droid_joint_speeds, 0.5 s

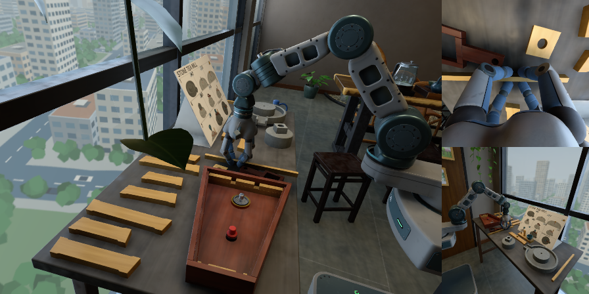R joints 3 3 34 97 0 49 32, 640 -56 20, 0 0 -100, 78 -63 0, 22, tips 0 -21 158, 20 0 158, 0 21 158, -21 0 158. Torso joints 513. Base. Camera 478 739 482, 24 -85 -46, -94 -31 10

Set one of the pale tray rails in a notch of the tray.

[0.00, 0.00, 0.00, 0.00, 0.00, 0.00, 0.00, 0.98, 0.000, 0.020, -0.011, -0.031, 0.000, -0.016, 0.000, -0.029, -0.018, 0.029, 0.000, -0.016, 0.000, 0.000, 0.000, 0.000]
